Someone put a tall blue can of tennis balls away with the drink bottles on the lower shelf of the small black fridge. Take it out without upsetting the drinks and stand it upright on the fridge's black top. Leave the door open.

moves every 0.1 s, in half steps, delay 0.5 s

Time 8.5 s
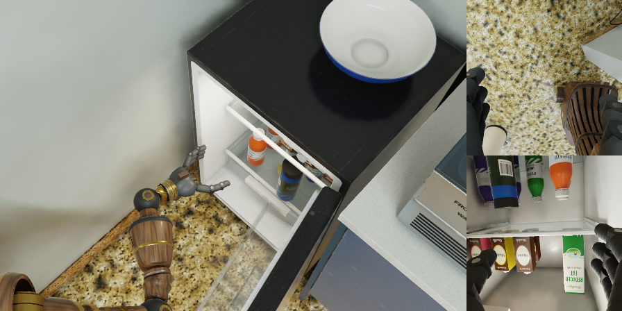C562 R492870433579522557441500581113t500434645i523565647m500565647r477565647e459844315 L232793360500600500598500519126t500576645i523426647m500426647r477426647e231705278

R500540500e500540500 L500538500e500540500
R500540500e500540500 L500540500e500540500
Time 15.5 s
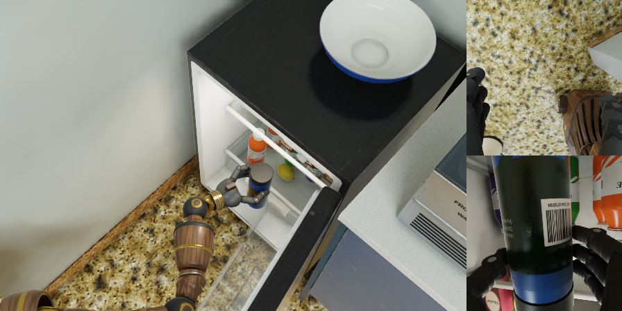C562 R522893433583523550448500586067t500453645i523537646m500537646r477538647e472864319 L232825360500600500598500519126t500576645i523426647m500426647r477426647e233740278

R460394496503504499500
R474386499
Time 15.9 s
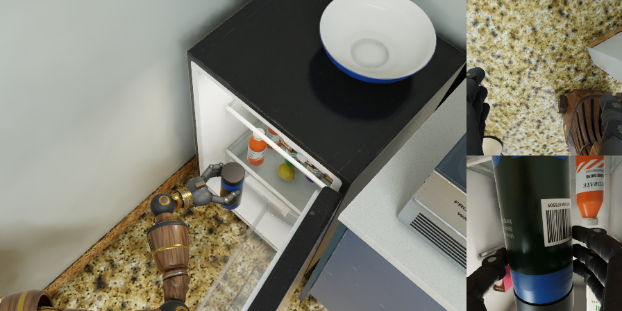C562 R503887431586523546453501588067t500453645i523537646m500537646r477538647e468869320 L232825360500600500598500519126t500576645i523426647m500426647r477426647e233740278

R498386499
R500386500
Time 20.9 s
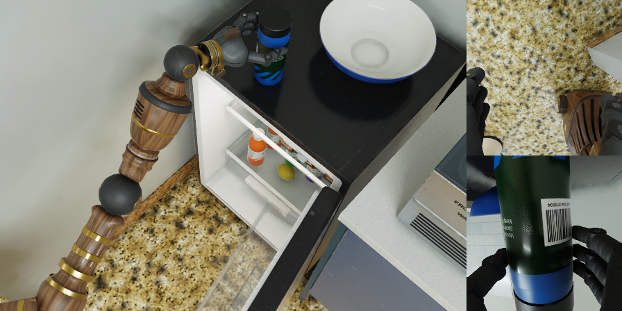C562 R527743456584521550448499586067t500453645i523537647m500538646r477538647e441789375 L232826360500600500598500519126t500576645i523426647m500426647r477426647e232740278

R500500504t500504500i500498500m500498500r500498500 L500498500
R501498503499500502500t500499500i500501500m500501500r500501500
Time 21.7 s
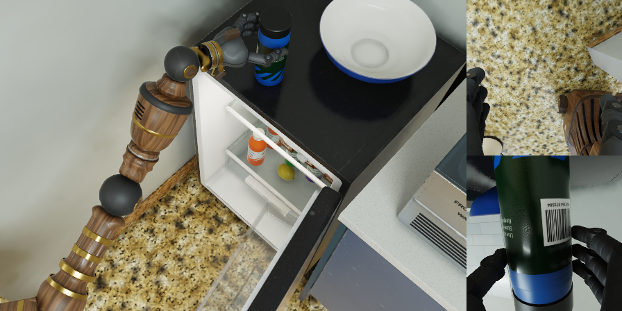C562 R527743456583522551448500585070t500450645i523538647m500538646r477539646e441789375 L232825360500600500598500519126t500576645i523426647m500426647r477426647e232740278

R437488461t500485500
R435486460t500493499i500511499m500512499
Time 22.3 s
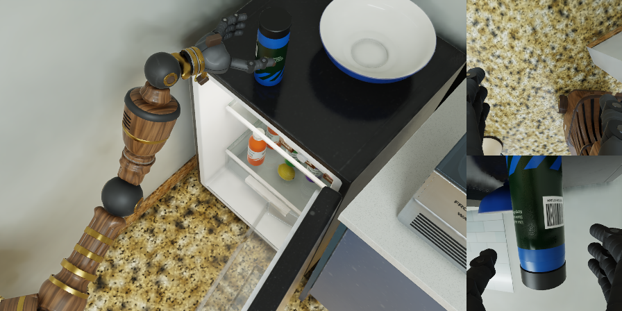C562 R515741449583522551448500585113t500431646i523563647m500562647r477565647e440798378 L232825360500600500598500519126t500576645i523426647m500426647r477426647e232740278

R494498495
hold
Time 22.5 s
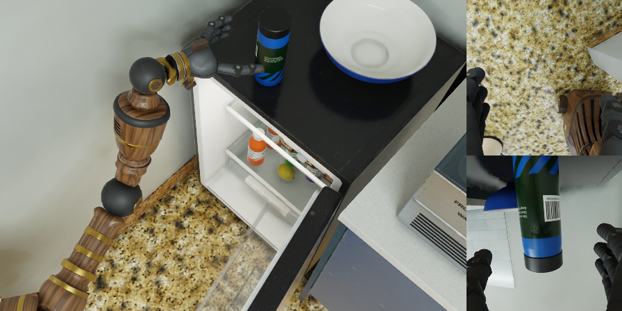C562 R506739444583522551447500585124t500428645i523569647m500569646r477570647e439803380 L232825360500600500598500519126t500576645i523426647m500426647r477426647e232740278

Rt500499500
hold
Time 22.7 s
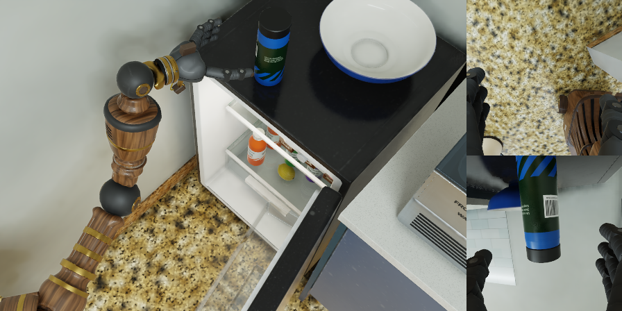C562 R502739441583522551448500585125t500428645i523570646m500571647r477570647e437804381 L232825360500600500598500519126t500576645i523426647m500426647r477426647e232740278

hold
hold
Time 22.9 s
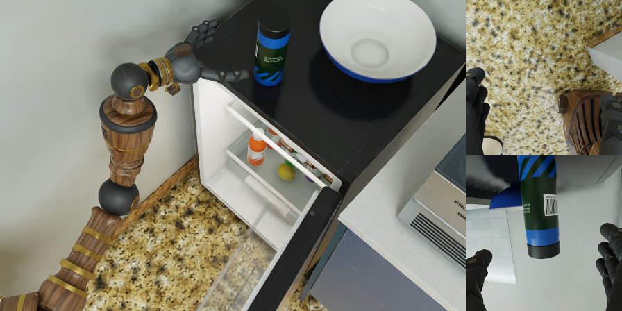C562 R501738440583522551448500585125t500428645i523570646m500571647r477570647e437804381 L232825360500600500598500519126t500576645i523426647m500426647r477426647e232740278

hold
hold
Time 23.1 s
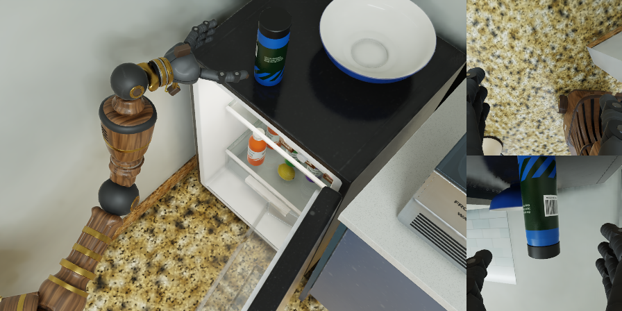C562 R501739440583522551448500585125t500428645i523571646m500571647r477570647e437804381 L232825360500600500598500519126t500576645i523426647m500426647r477426647e232740278

hold
hold
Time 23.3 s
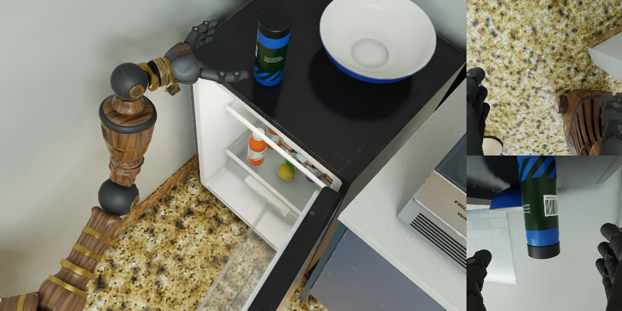C562 R501738440583522551448500585126t500427644i523571646m500571647r477570647e437804381 L232825360500600500598500519126t500576645i523426647m500426647r477426647e232740278

hold
hold
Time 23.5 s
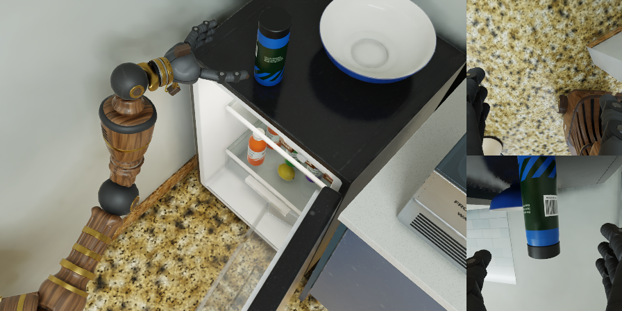C562 R501738440583522551448500585126t500427644i523571646m500571647r477570647e437804381 L232825360500600500598500519126t500576645i523426647m500426647r477426647e232740278

hold
hold
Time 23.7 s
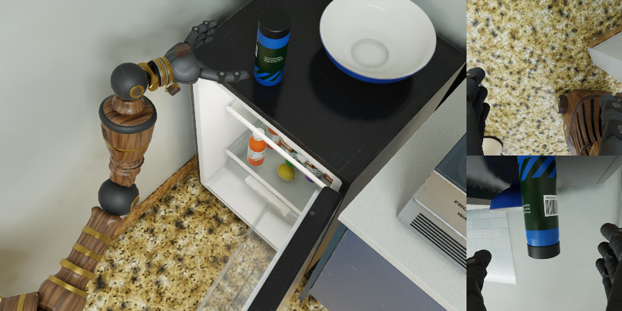C562 R501738440583522551448500585126t500427644i523571646m500571647r477570647e437804381 L232825360500600500598500519126t500576645i523426647m500426647r477426647e232740278

done
